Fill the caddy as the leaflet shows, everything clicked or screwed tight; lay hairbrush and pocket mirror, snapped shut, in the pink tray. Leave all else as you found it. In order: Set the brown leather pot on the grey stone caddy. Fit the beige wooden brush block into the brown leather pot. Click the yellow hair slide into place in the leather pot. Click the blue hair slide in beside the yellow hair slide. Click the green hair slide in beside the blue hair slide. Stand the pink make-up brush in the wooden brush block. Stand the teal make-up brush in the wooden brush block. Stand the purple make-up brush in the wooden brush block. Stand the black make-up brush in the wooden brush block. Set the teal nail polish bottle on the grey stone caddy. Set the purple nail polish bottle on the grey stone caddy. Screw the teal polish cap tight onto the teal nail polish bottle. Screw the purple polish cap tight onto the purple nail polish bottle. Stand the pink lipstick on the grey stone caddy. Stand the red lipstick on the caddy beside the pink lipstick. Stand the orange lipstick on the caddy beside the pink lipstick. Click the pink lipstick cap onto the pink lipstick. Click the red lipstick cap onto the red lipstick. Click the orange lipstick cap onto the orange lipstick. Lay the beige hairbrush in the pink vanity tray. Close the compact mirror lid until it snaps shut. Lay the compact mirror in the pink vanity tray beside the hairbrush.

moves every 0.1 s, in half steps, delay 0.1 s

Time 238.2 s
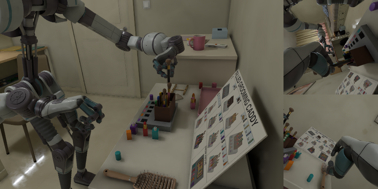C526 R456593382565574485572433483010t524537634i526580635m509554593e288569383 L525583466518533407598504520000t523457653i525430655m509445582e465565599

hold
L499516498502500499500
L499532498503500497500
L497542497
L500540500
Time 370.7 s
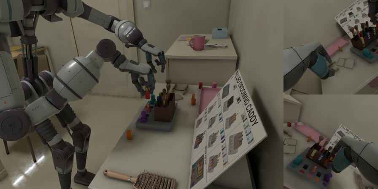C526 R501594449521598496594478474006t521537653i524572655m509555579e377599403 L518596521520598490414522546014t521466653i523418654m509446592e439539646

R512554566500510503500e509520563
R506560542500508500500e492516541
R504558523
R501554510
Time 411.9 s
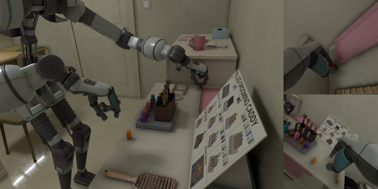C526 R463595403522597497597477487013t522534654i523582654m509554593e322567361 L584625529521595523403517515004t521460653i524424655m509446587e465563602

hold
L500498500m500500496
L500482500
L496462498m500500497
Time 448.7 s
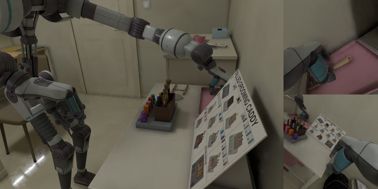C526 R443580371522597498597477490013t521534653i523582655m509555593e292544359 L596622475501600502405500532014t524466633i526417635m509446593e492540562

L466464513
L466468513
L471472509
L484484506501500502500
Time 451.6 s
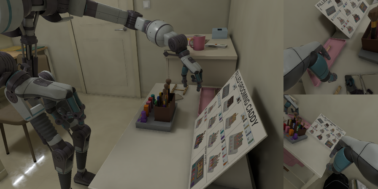C526 R443580371523597498597477490013t521534653i523582655m509555593e292544360 L558613496502600501440500580041t522485654i522401655m509446593e481530609

L442506533498530504500
L452508527498528504500t499496499i500505499
L463510521500524503500t499500500i500501500
L472514516500522503500t499500500i500499500
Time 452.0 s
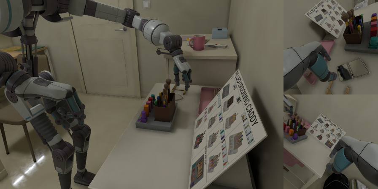C526 R442580371523597498597477490013t521534653i523582655m509555593e292544360 L548615501501600500456500590035t522481653i522405654m509446593e478529615

L483516511498518501500t500501500
L490516506498514501500
L494512502
hold
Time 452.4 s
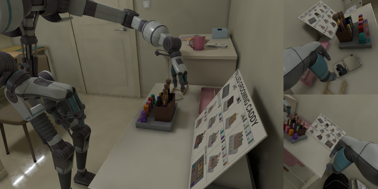C526 R443580371522597498597477490013t521534653i523582655m509555593e292544359 L544618503500600500467500594037t521482653i522403655m509446593e476529617

L500500500
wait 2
L500518500501502502500
L500536500
L497546500
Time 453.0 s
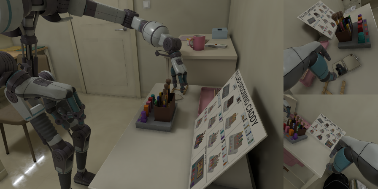C526 R442580371522597497597477490013t521534653i523582655m509555593e292544359 L544619503500600500467500594037t521482653i522403655m509446593e476530617

L500540500500502500500e502512490
L500534500
L500526500
L498514501
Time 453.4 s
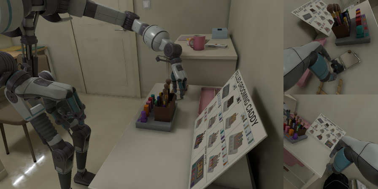C526 R443580371522597498597478490013t521534653i523582655m509555593e292544359 L544628503499600500469499595037t521482653i522403655m509446593e476533614

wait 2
L500504500t500499500
Lt500498500i500502500
Lt500495500i500505500
hold
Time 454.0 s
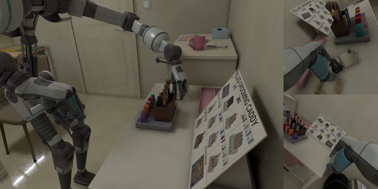C526 R442580371522597498597477490013t521534653i523582655m509555593e292544359 L544629503499600500469500595035t521481653i521404655m509446593e476534614

Li500505500
Lt500496500i500505500
Lt500496500i500505500
Li501505500
Lt501496500i501505500
Lt501496500i501505500
Lt501500500i500505500
Lt500497500i500504500
Lt501490498i501510498m500500498
Lt501482497i502517496m500501496
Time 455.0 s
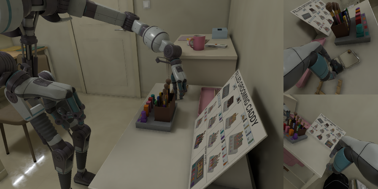C526 R442580371522597498597477490013t521534653i523582655m509555593e292544359 L544629503500600500469500595029t521477653i522409655m509446592e476534614

Lt502480496i503520495
Li503520496m500500496
Lm500500496
Lm500500496
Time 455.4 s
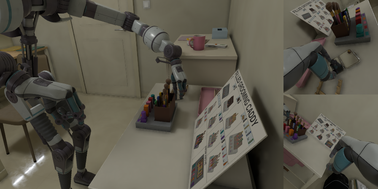C526 R442580371522597498597477490013t521534653i523582655m509555593e292544359 L544629503500600500469500595029t521477653i522409655m509446587e476534614

Lm500500496
hold
L500506500m500500496
L502504490500510500500
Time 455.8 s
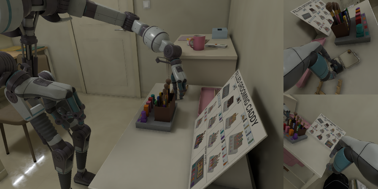C526 R442580371522597498597477490013t521534653i523582655m509555593e292544359 L544629503500600500469500595029t521477653i522409655m509446583e476534614

L508502478500520500500
L510502465501528502500m500498498
L513502457501534502500
L514502454502536499500
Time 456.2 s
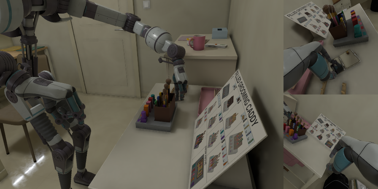C526 R442580371522597497597477490013t521534653i523582655m509555593e292544359 L545629498499600500483500599029t521477653i522410655m509445579e478536609

L512502456502536499500
L510502460500534500500
L510502463500532500500e522506439
L510502468500526500500
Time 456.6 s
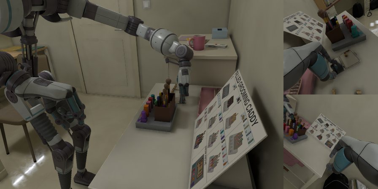C526 R442580371522597497597478490013t521534653i523582655m509555593e292544359 L548628489500600500508500600030t521477653i522410655m509444579e483540597

L508502475502520499500
L502502487499510493500
L497500497498504486500
L493498504496500480500
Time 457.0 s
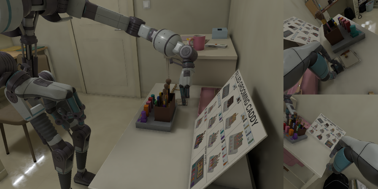C526 R443580370522597498597478490013t521534653i523582655m509555593e292544359 L549628485503600499520500598030t522477653i522410655m509444579e486541589

L493494504495498475500
L490492503494500471500
L488490502494500468500
L485490504494500465500e481486552
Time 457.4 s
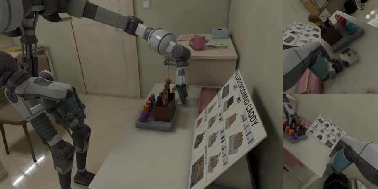C526 R443580371522597498597477490013t521534653i523582655m509555593e292544360 L548627486521598496520500598030t522477653i522410655m509444579e483540597

L484490503493500461500e480486551
L484490503492500460500
L481492503492500462500
L483494504492500465500
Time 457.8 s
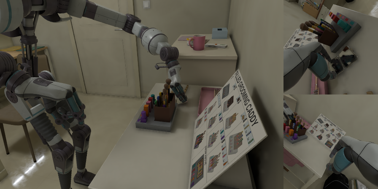C526 R443580371523597498597477490013t521534653i523582655m509555593e292544359 L546624486546588492519499598030t522477653i522410655m509444579e478538608

L481496503493502467500
L484496503493502467500
L487498503495500470500
L490500503495498475500
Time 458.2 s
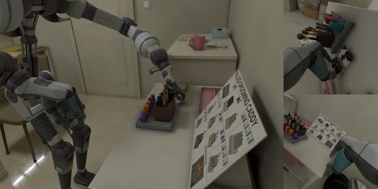C526 R443580371522597498597477490013t521534653i523582655m509555593e292544360 L544623486565575487520500598030t522477653i522410655m509444579e471543615

L494500502497500481500
L497500503
L501500502499500496500
L501502502
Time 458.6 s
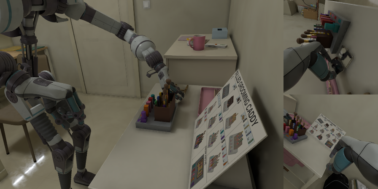C526 R442580371522597498597477490013t521534653i523582655m509555593e292544359 L543622486572568486520499598030t522477653i522410655m509444579e464550618

hold
hold
Li502519496
Lt501489498i501510498m500501503
Lt500504500i500493500m500502509
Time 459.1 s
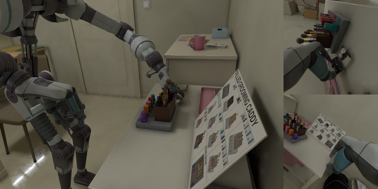C526 R442580371522597498597477490013t521534653i523582655m509555593e292544359 L543622487573567486520500598030t521477653i522410655m509444579e463551618

Lt500515500i499482500m500500510
Lt500517500i499480500m500500508
Lm500500506
Li500496500
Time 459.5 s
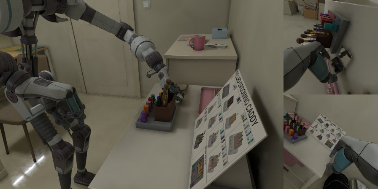C526 R443580371522597498597477490013t521534653i523582655m509555593e292544359 L543622487573567486520500598052t521491653i521392655m509445590e463551618

hold
Li500501500
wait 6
L502500499502500506500
L503498497503500513500
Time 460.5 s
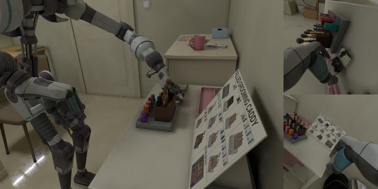C526 R443580371522597498597477490013t521534653i523582655m509555593e292544359 L543622487573567486520500598055t521494653i521391655m509446593e463551618

L506496498504500520500
L507500499504500526500
L510498499506500532500
L510498499507500536500
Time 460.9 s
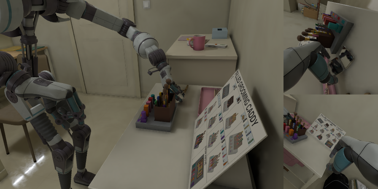C526 R443580371522597497597478490013t521534653i523582655m509555593e292544359 L543622486564576487520500598055t521494653i521391655m509446593e470543616

L512496498508500538500
L510498499508500538500e540462464
L510498497507500539500e535476460
L510498497507500539500
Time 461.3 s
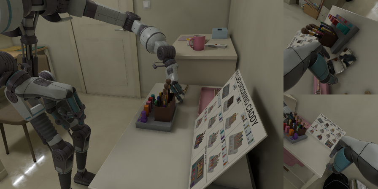C526 R443580371522597497597478490013t521534653i523582655m509555593e292544359 L544623487543590492520499598055t521494653i521391655m509446593e479533610

L510500497507500539500
L513498497508500538500
L513500497508500538500
L512500495508500538500
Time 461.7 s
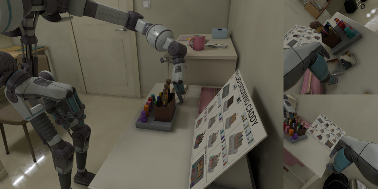C526 R443580371522597497597478490013t521534653i523582655m509555593e292544359 L545623486518598496520500598055t521494653i521391655m509446593e484533601

L510502497508500538500
L513502497507500536500e525502434
L512504498508498535500e524502430
L512502498510498536500
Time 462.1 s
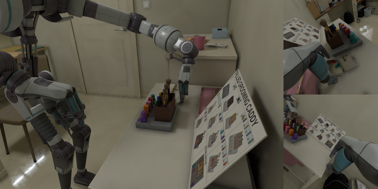C526 R443580371522597497597478490013t521534653i523582655m509555593e292544359 L547623486491600501520501598055t521494653i521391655m509446593e489535588

L510502497508500535500
L510504497507500533500
L509506498507500530500
L509504498508500528500
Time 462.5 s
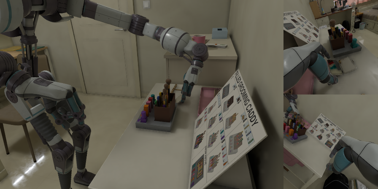C526 R443580371522597497597478490013t521534653i523582655m509555593e292544359 L548623486467594506520501598055t521494653i521391655m509446593e492537572

L509504498507500523500
L507504499507500520500
L504504499504502517500
L503502497503502513500
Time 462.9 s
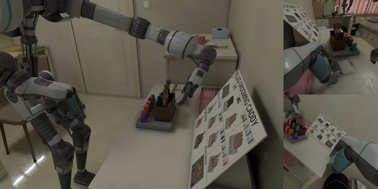C526 R443580371522597497597478490013t521534653i523582655m509555593e292544359 L549623486449586509519501598055t521494653i521391655m509446593e493539550

L502502499504500507500
hold
hold
hold
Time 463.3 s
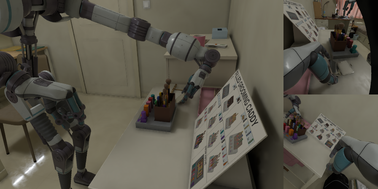C526 R443580371522597498597478490013t521534653i523582655m509555593e292544359 L549623485445583510519501598055t521494653i521391655m509446593e493539544

hold
hold
L501502502501502502500
L501502504501502504500
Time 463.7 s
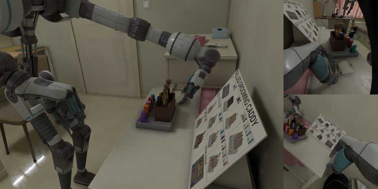C526 R443580371522597497597477490013t521534653i523582655m509555593e292544359 L549623486445583511520500598055t521494653i521391655m509446593e493539542

hold
L500500500501500502500
hold
hold
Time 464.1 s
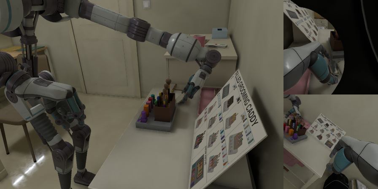C526 R443580371522597498597477490013t521534653i523582655m509555593e292544359 L549623486444582511520500598055t521494653i521391655m509446593e493539538

Lt500497500
Lt500494500i500503500
Lt500494500
Lt500495500i500503500
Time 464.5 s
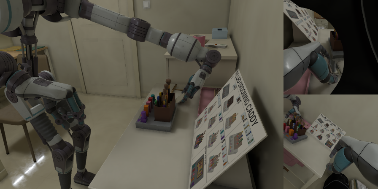C526 R443580371522597498597477490013t521534653i523582655m509555593e292544359 L549623486444582512520500598051t521490653i521392655m509446593e493539538

Lt500495500i500503500
Lt500495500i500504500
Lt500496500
Lt500496500i500503500
Lt501485499i502514499m500500497
Lt502474496i503526497m500501496
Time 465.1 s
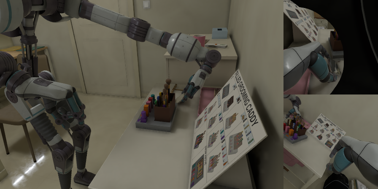C526 R443580371522597498597477490013t521534653i523582655m509555593e292544359 L549623486444582512520500598044t521485653i521396655m509446593e493539538

Lt502471495i503529496m500500496
Lt502469494i503531495m500500496
Lt502470495m500500496
Lm500500496
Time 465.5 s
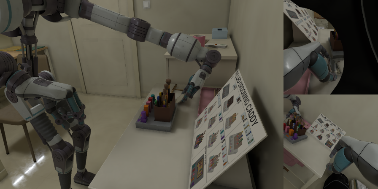C526 R443580371522597498597477490013t521534653i523582655m509555593e292544359 L549623486444582512520500598041t521483653i521397655m509446587e493539538

Lm500500496
hold
L498498501499500493500m500500496
L496494501498500486500
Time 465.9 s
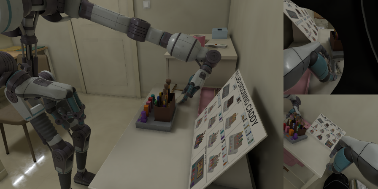C526 R443580371522597498597477490013t521534653i523582655m509555593e292544360 L549623486444582512520500598041t521483653i521398654m509446582e493539542

L490490506496500480500e506488637
L485486504494498474500m500498498e500484636
L482486507491498468500e493482634
L481484506490498467500
